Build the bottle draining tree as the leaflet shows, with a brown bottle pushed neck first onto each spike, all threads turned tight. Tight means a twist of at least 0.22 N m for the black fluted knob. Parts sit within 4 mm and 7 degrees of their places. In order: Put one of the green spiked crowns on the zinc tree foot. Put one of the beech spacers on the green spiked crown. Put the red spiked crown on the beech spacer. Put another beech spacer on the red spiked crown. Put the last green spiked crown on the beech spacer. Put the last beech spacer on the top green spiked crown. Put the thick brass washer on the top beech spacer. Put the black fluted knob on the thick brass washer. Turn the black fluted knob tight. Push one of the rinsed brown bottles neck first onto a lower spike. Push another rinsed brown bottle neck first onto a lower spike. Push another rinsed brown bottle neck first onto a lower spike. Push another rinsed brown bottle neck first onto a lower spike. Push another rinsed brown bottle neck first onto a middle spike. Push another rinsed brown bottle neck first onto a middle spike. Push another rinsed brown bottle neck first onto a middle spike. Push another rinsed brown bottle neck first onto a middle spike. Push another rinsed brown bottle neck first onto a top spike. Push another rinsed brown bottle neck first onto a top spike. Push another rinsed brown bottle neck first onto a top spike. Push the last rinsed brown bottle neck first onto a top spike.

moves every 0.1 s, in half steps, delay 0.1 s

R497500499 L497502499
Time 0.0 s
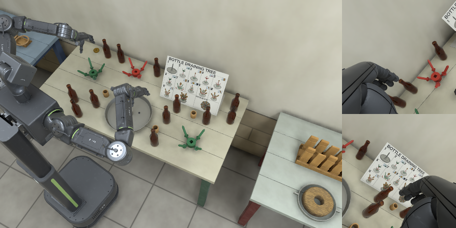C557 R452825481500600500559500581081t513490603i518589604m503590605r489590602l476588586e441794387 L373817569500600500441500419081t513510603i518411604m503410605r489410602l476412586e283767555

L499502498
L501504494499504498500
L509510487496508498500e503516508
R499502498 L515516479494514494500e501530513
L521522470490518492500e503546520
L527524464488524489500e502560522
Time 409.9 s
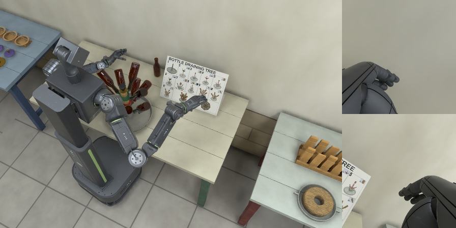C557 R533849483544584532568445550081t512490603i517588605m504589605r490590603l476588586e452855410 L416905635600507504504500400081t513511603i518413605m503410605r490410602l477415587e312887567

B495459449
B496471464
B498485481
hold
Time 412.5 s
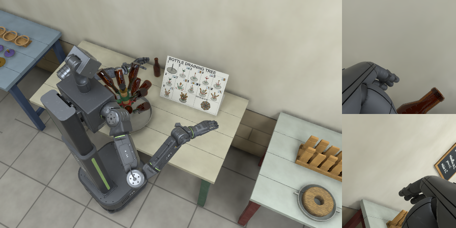C557 R543849449548584526574445540081t512490603i517588605m504589605r490590603l476588586e453855383 L450904614599504486486498401081t513511603i518413605m503410605r490410602l477415587e339883566

L488556507
L493532504502498503500
hold
hold
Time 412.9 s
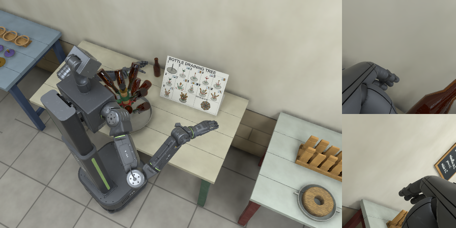C557 R543849449548584526574445540081t512490603i517588605m504589605r490590603l476588586e453855383 L447915615599506489489500401081t513511603i518413605m503410605r490410602l477415587e342883568

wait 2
L498502501
L507504500t500496501i500504500m500504500r500504500l500504502
L531504497t500491501i500505500m500510500r500510500l500505502
L558506494i500504500m500506500r500510500
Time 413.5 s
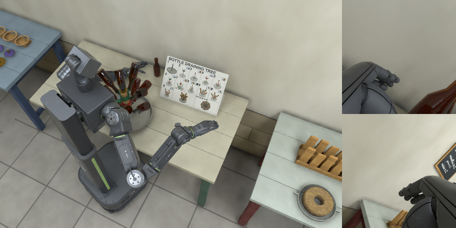C557 R543849449548584526574445540081t512490603i517588605m504589605r490590603l476588586e453855383 L448916616599507489489500401081t513509604i517416606m503412605r490412602l477417589e342883568

L579508491t500493500i500500499m500505500r500504500
L585508489i500497498m500504500r500502500
L576508490i500497498
L561506492t500495501i500495499m500501500
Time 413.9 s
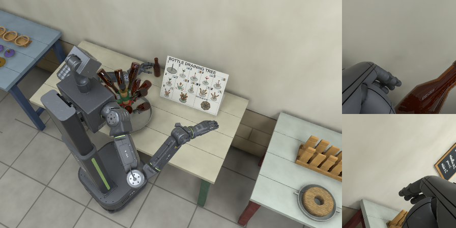C557 R543849449548584526574445540081t512490603i517588605m504589605r490590603l476588586e453855383 L460917614599507489489500401068t513500604i517421607m503420605r490419602l478423591e353884567

L542504495t499500500i501492498m500501500r499500500
L525504498i501497498r499501500
hold
L504502500t500501500i500503499
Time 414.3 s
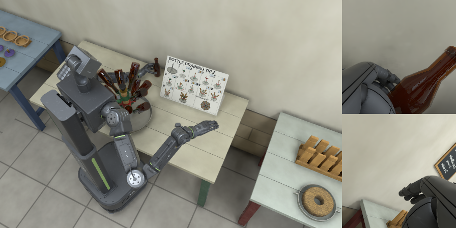C557 R543849449548584526574445540081t512490603i517588605m504589605r490590603l476588586e453855383 L467917613599507489489500401068t512499604i518417606m503421605r489420602l477423591e361884566

Li500504500
hold
hold
Lt500497500i500503500m500503500r500502500l499503501
L500502500t500491500i500508500m500509500r500508500l499508501
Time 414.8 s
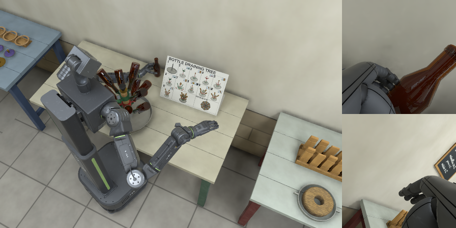C557 R543849449548584526574445540081t512490603i517588605m504589605r490590603l476588586e453855383 L467917613599507489489500401066t512500604i518421605m503421605r489421602l477422591e362884566

Lt500488500i500512500m500512500r500511500l500512501
Lt500488500i500512500m500512500r500511500l500510500
Lt500489500i500512500m500512500r500512500l500508499
L500502500t500494500i500501500m501500500r500501500l500498500
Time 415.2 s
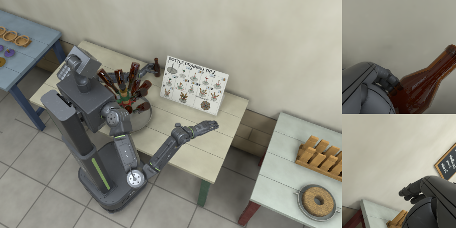C557 R543849449548584526574445540081t512490603i517588605m504589605r490590603l476588586e453855383 L468917613599507489489500401047t513492605i518432606m503432605r489431602l477434592e362884566

Lt501478497i499506499m500502499r501502499l500499500
Lt503464491i499512498m500504498r501503499l500497500
Lt502463489i499517497m500508498l500501500
Lt502464488i500521495m500512497
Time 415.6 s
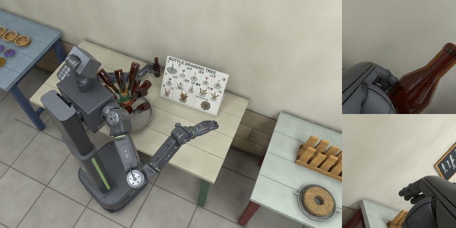C557 R543849449548584526574445540081t512490603i517588605m504589605r490590603l476588586e453855383 L468917613599507489489500401044t514488605i517432606m503431605r489431602l477433592e362884566

Lt501465489m501513497
Li500522495
L500500500
L500484500
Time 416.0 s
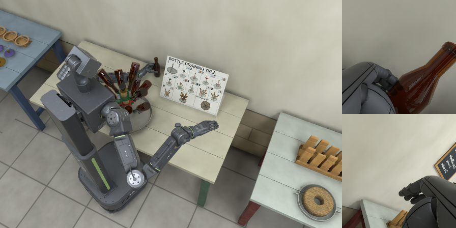C557 R543849449548584526574445540081t512490603i517588605m504589605r490590603l476588586e453855383 L468917613599507489489500401043t514488604i518432605m504432605r489431602l477434592e362884566

L500462500
L497430499509500499500
L495402496522500501500
L491388494543502504500
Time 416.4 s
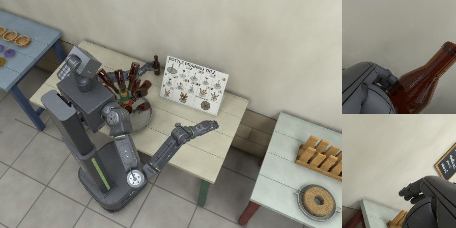C557 R543849449548584526574445540081t512490603i517588605m504589605r490590603l476588586e453855383 L468910613599508489489502401043t514488604i518432605m504432605r489431602l477434592e360886565

L489382493563504506500t500465489i499521496l501501500
L486382490580504507500
L486378485590504508500
L485376479594502507500
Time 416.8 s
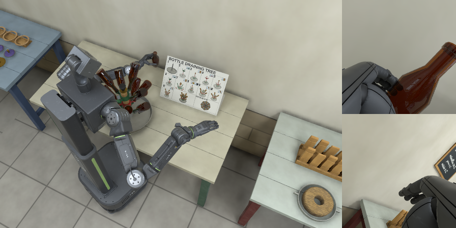C557 R543849449548584526574445540081t512490603i517588605m504589605r490590603l476588586e453855383 L466891612598515492487536408043t513488604i517432605m504432605r489431602l477434592e355888561

L484376475599500507500
L482378471600498506500
L482382467599496504500
L478386462599496504500
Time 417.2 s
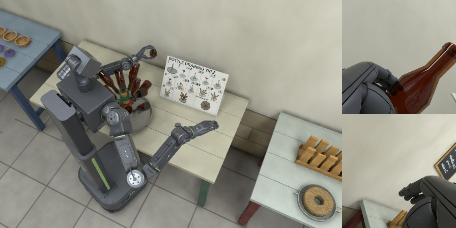C557 R543849449548584526574445540081t512490603i517588605m504589605r490590603l476588586e453855383 L464871609598522503484579441043t513488604i517432605m504432605r489431602l477434592e350885566

L476388458598494502500
L474392455600494501500e464450551
L473396453599494499500
L471400450599492497500
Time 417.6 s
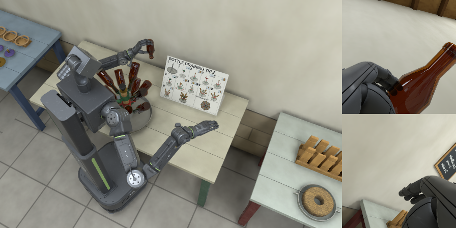C557 R543849449548584526574445540081t512490603i517588605m504589605r490590603l476588586e453855383 L460852603597518518483598492043t513488604i517433605m504432605r489431602l477434592e344879572

L470404448598492495500
L469410446599490492500
L468414445599490492500
L468420442598490491500
